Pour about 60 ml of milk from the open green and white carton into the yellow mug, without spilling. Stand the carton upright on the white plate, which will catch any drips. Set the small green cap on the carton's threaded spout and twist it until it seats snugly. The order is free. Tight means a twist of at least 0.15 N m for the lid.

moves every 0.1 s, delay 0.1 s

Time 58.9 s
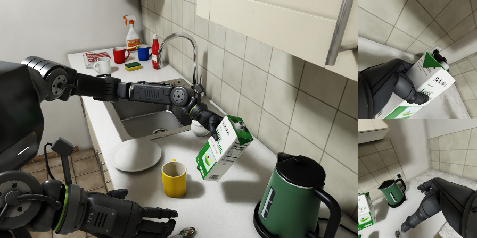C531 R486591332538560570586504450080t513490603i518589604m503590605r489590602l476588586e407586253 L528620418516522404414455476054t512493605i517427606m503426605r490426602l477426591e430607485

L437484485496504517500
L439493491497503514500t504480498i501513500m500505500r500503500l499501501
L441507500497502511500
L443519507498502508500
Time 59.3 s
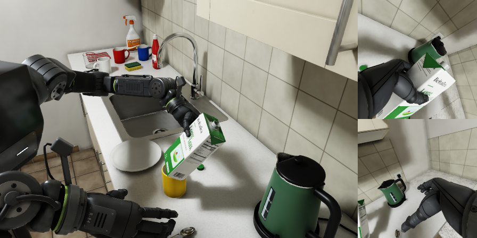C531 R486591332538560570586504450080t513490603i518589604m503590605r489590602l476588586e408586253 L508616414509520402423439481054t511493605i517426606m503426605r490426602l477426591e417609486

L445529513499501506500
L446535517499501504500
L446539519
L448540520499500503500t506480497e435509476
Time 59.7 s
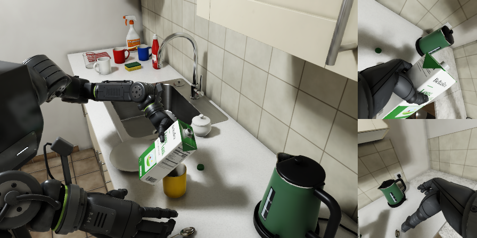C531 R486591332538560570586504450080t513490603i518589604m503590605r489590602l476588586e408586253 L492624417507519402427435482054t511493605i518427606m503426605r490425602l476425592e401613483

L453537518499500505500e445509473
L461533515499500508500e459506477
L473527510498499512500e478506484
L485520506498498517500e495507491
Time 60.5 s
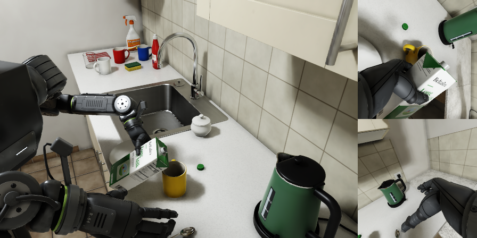C531 R486591332538560570586504449080t513490603i518589604m503590605r489590602l476588586e408586253 L473643424505516401445418484054t512492604i518426606m503425605r489425602l477425592e382618473

L498498498498498515500
L498498499499499511500
hold
L498498500499500503500
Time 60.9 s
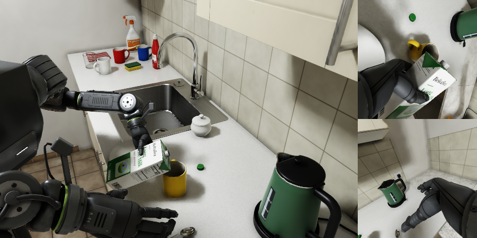C531 R486591332538560570586504449080t513490603i518589604m503590605r489590602l476588586e408586253 L473643424504514401463408485054t513492605i518426606m503425605r489425602l476426592e387616478

hold
hold
L498499499500500501500
hold
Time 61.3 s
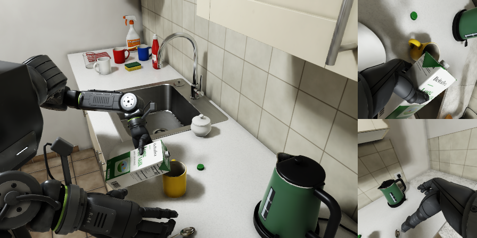C531 R486591332538560570586504449080t513490603i518589604m503590605r489590602l476588586e408586253 L473643424504514401464408486054t513492605i518426606m503425605r489425602l477426592e387616478

hold
hold
L499498500
hold
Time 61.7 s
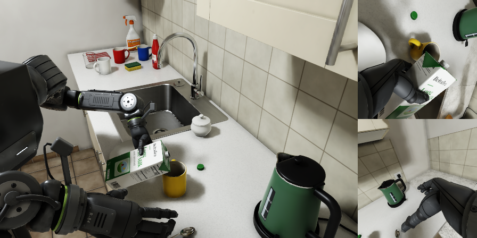C531 R486591332538560570586504449080t513490603i518589604m503590605r489590602l476588586e408586253 L473643424504514401464408485054t513492605i518426606m503425605r489425602l477426592e387616478

L500499500
Lt504481497r501503500l500501500
hold
hold
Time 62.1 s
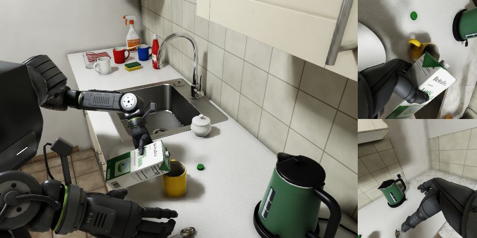C531 R486591332538560570586504449080t513490603i518589604m503590605r489590602l476588586e408586253 L473643424504514401464408485054t513492605i518426606m503425605r489425602l477425592e388616478

L499497500499499504500
L500495500499499507500t505481498l500503501
L500494500499499509500
L500495500499499509500
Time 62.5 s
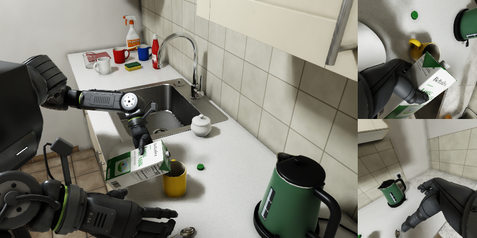C531 R486591332538560570586504449080t513490603i518589604m503590605r489590602l476588586e408586253 L473643424504514401468406486054t512492604i518426606m503425605r490425602l477425592e389615479

L500496499
Li499514500l500501500
hold
hold
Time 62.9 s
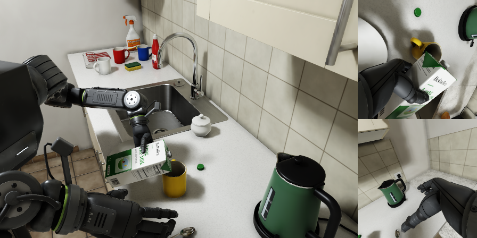C531 R486591332538560570586504449080t513490603i518589604m503590605r489590602l476588586e408586253 L474642424504513401474404486054t513492605i518426606m503425605r490425602l477426592e391614480

hold
hold
hold
L498499500
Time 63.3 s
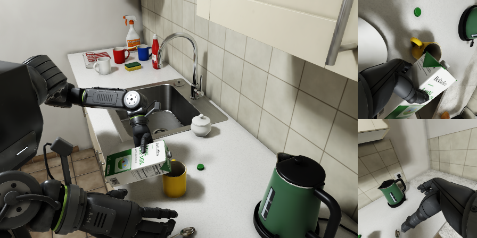C531 R486591332538560570586504449080t513490603i518589604m503590605r489590602l476588586e408586253 L474642424504513401474404486054t513492605i518426606m503425605r490425602l477425591e391614480

hold
hold
L498498499499500503500
L498497499499500506500
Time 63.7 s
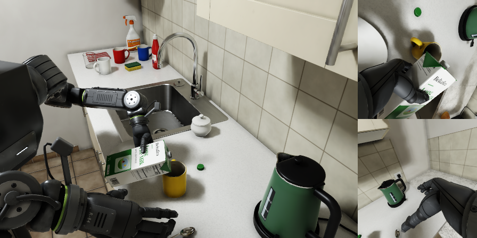C531 R486591332538560570586504449080t513490603i518589604m503590605r489590602l476588586e408586253 L474642424504513401474404486054t513492605i518426606m503425605r490425602l477425591e391614480

L498496499499500508500e509494507
L499495499499500508500e510490510
L499496499499499506500e507491508
hold
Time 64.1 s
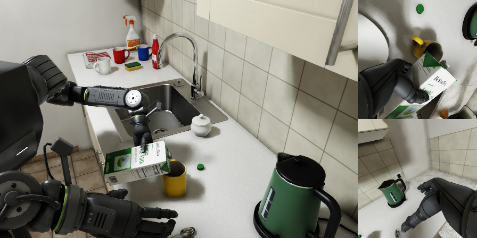C531 R486591332538560570586504449080t513490603i518589604m503590605r489590602l476588586e408586253 L473641423503512401481403487054t513492605i518426606m503425605r490425602l477425591e393613482

Lt501477496i500513499m500509499l500503501
hold
hold
hold
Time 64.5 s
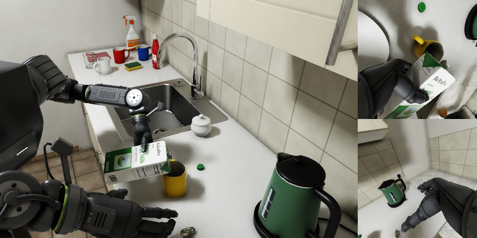C531 R486591332538560570586504449080t513490603i518589604m503590605r489590602l476588586e408586253 L474641423504512401483402487054t512492604i518426606m503425605r490425602l477426592e394611483

L498496499499500505500
L498494499499500508500t502476496i499514499m500510499l500502500
L499494499499500508500
hold
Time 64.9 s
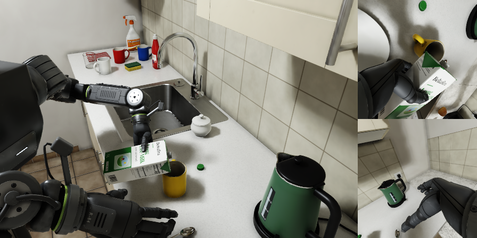C531 R486591332538560570586504449080t513490603i518589604m503590605r489590602l476588586e408586253 L473640423503512401488401488053t512491605i518426605m503425605r490425602l477425591e395610484

L499498499
Li500515499m500511499l500503501
hold
hold
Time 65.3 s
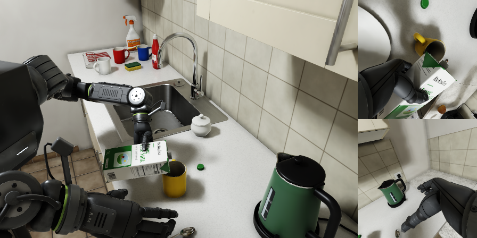C531 R486591332538560570586504449080t513490603i518589604m503590605r489590602l476588586e408586253 L474640423503511401491401488053t512491605i518426605m503425605r490425602l477425591e396610484

hold
hold
hold
L499497500499499504500e504495504
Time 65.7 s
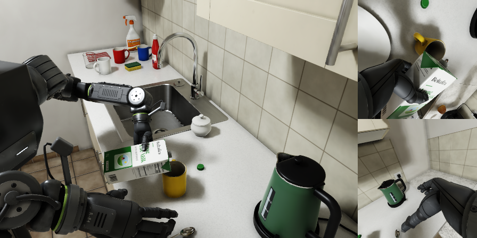C531 R486591332538560570586504449080t513490603i518589604m503590605r489590602l476588586e408586253 L474640423503511401491401488053t512491605i518426605m504425606r490425602l477426591e396610484

L499496500499498506500e507490507
L499496500499498506500
hold
hold
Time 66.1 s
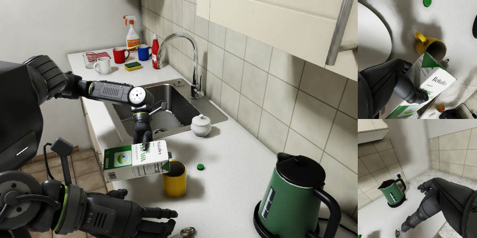C531 R486591332538560570586504449080t513490603i518589604m503590605r489590602l476588586e408586253 L474639423504511401496401489053t512491605i518426605m504425606r490425602l477426591e397608486

hold
hold
hold
hold
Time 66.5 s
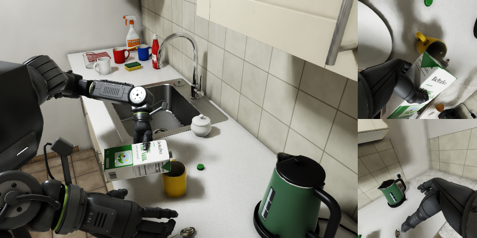C531 R486591332538560570586504449080t513490603i518589604m503590605r489590602l476588586e408586253 L474639423504511401497401489053t512491605i518426605m503426606r490425602l477426592e398608486

L499498499500500502500
L499497499499500504500
L499496499499500506500
L500496499499500506500
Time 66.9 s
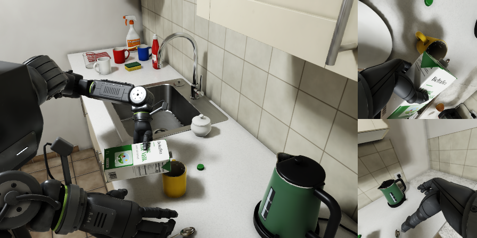C531 R486591332538560570586504449080t513490603i518589604m503590605r489590602l476588586e408586253 L474639423504511401498401489053t512491605i518426605m504425606r490425602l477426592e398607486

L499496499499500505500
hold
L498498499
R498499499
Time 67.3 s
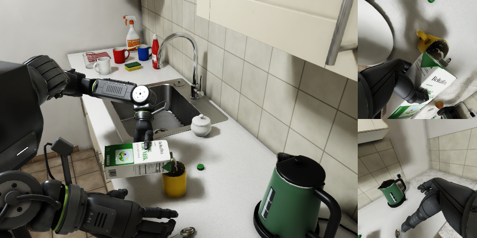C531 R486591332538560570586504449080t513490603i518589604m503590605r489590602l476588586e408586253 L474638423504510401504401490053t513491605i518426605m503426606r490425602l477426592e400606487

hold
hold
hold
L498499497500500501500
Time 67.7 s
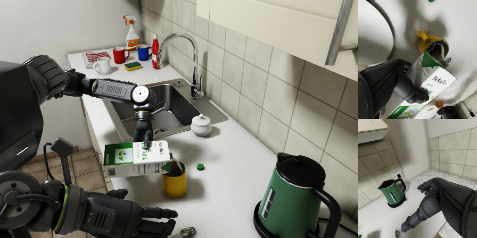C531 R486591332538560570586504449080t513490603i518589604m503590605r489590602l476588586e408586253 L474638423504510401504401490053t513491605i518426605m503426606r490425602l477426592e400606487

L497499494
L497499494500500502500
L497499496
hold
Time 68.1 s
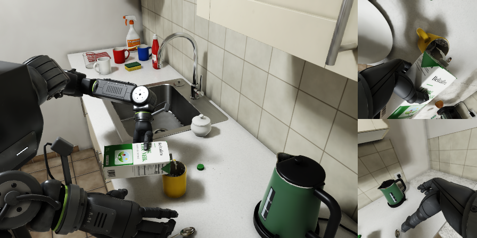C531 R486591332538560570586504449080t513490603i518589604m503590605r489590602l476588586e408586253 L474638422504510401505401490053t513492605i518426605m503426606r490425602l477426592e401606487

hold
hold
hold
L498498500
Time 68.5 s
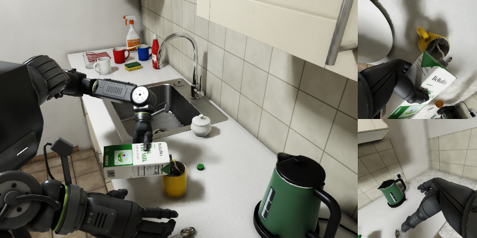C531 R486591332538560570586504449080t513490603i518589604m503590605r489590602l476588586e408586253 L473638421503510401506401490053t513492605i518426605m503426606r490425602l477426592e401606487

hold
L498498500499499501500
hold
hold
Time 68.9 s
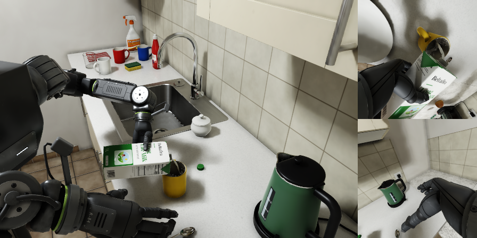C531 R486591332538560570586504449080t513490603i518589604m503590605r489590602l476588586e408586253 L473638421504510401506401490053t513492605i518426605m503426606r490425602l477426592e401606487

L499498499500500500500
hold
hold
hold
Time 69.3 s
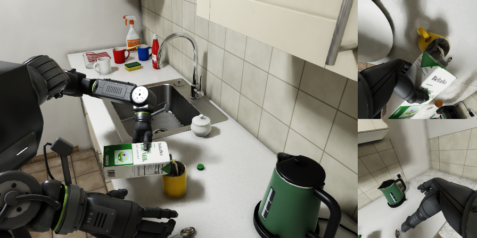C531 R486591332538560570586504449080t513490603i518589604m503590605r489590602l476588586e408586253 L473638421504510401507401491053t513492605i518426605m503426606r490425602l477426592e401606487

L498502500501501493500
L497505501503502486500
L497508501504503480500
L497508501505503480500
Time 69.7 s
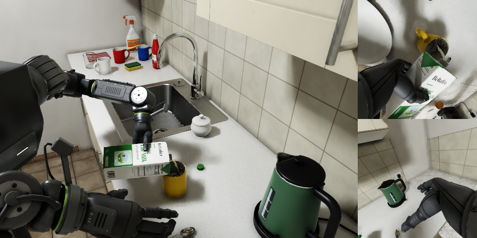C531 R486591332538560570586504449080t513490603i518589604m503590605r489590602l476588586e408586253 L473639422504511401497401489053t513492605i518426605m503426606r490425602l477426592e397608486

L497505500503502486500
L498502500502501493500
hold
hold
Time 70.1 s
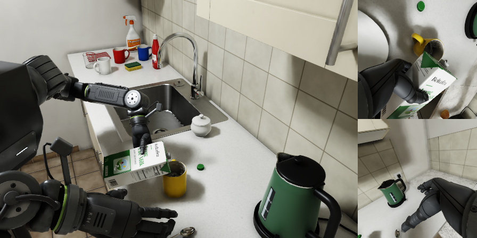C531 R486591332538560570586504449080t513490603i518589604m503590605r489590602l476588586e408586253 L473641422503515401481403485053t512492605i518426605m503426606r490425602l477426592e394609484

hold
hold
hold
hold
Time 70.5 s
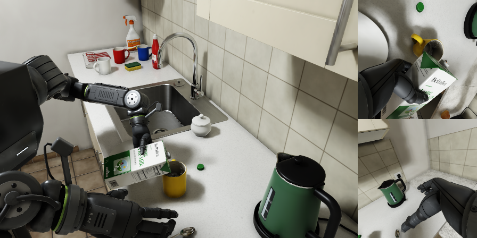C531 R486591332538560570586504449080t513490603i518589604m503590605r489590602l476588586e408586253 L473641422503515401481403485053t511492604i518426605m504426606r490425602l477426591e394609484

hold
hold
L499500500500500498500
L499501500501501494500
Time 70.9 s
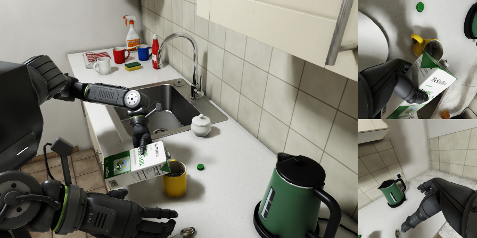C531 R486591332538560570586504449080t513490603i518589604m503590605r489590602l476588586e408586253 L473641422503515401481403485053t511492605i518426605m504426606r490425602l477426591e394609484

L500502500503502488500
L501503500505502483500
L500503500505502480500
L499501500505502479500e477518480
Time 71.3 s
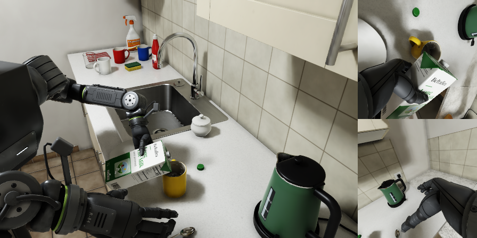C531 R486591332538560570586504449080t513490603i518589604m503590605r489590602l476588586e408586253 L474643422504518402467408481053t511492604i518426605m504426606r490425602l477426591e389611481

L495498500505503478500
L494494501506503478500
L496486504505504479500
L501477509504505480500
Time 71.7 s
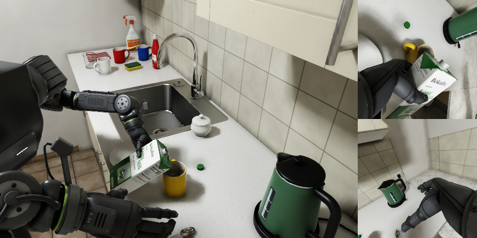C531 R486591332538560570586504449080t513490603i518589604m503590605r489590602l476588586e408586253 L473642422506524403443421477053t510492604i518426605m504426606r490425602l477426591e381616475

L511465517503508482500
L520456524502510484500
L526449528501511485500
L528445530501512486500
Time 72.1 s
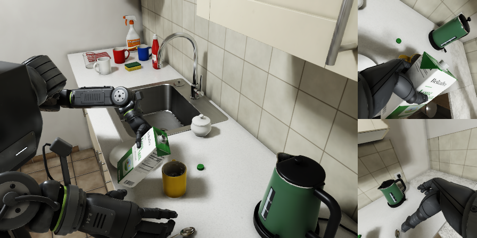C531 R486591332538560570586504449080t513490603i518589604m503590605r489590602l476588586e408586253 L477631428503527404426436480053t510492604i518426605m503426606r490425602l477426591e385615477

L529443530501512486500e539489521
L529443528501512486500e541486521
L529450520501511485500e541488517
L530460508500511484500e541492511
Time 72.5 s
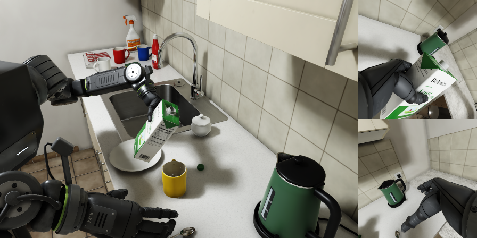C531 R486591332538560570586504449080t513490603i518589604m503590605r489590602l476588586e408586253 L487613439494529405414450491053t510492604i518426605m503426606r490425602l477426591e398611484

L532477486500510482500e539498505
L534492467499509481500e538505499
L535505452498509480500e539513492
L536510444498508479500
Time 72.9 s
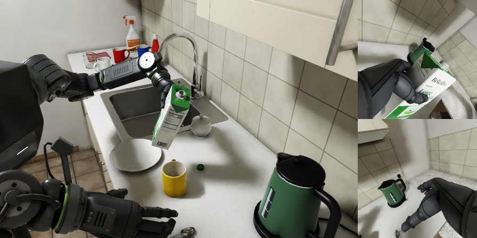C531 R486591332538560570586504449080t513490603i518589604m503590605r489590602l476588586e407586253 L498606434488531406405469502053t511492604i518426605m503426606r490425602l477426592e412612485

L536513441498508479500
L535514441498508479500
L533519445498508482500t502475495l500502500
L530526449499508486500
